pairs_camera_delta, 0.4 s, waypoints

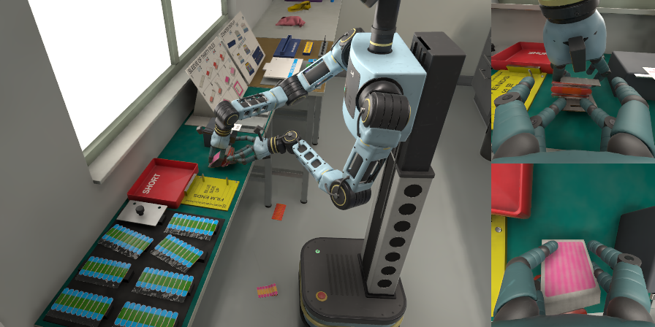R -112 -31 1449, -21 63 74, 10 -74 66, 41, tips 19 -29 131, 19 28 131, -19 29 131, -19 -15 127. L -37 -42 1403, -93 15 33, 17 -61 77, 110, tips 19 63 131, 19 -63 131, -19 -18 132, -19 18 131. Base. Camera 1675, -3 -80 -60

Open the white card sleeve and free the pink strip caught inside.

R: position x=+0 y=+1 z=+0 rotation rx=-0.2 ry=+0.0 rz=+0.0 grip=-1 thumb thumb_x=-1 thumb_y=+1 thumb_z=+0 index index_x=+0 index_y=+0 index_z=+0 middle middle_x=+0 middle_y=-38 middle_z=-17 ring ring_x=+0 ring_y=+3 ring_z=+3 | L: position x=+0 y=+0 z=+0 rotation rx=+0.2 ry=-0.1 rz=+0.0 grip=-1 thumb thumb_x=+0 thumb_y=+0 thumb_z=+0 index index_x=+0 index_y=+0 index_z=+0 middle middle_x=+0 middle_y=-1 middle_z=+0 ring ring_x=+0 ring_y=+0 ring_z=+0 | base forward=+0 left=+0 turn_left=+0.0
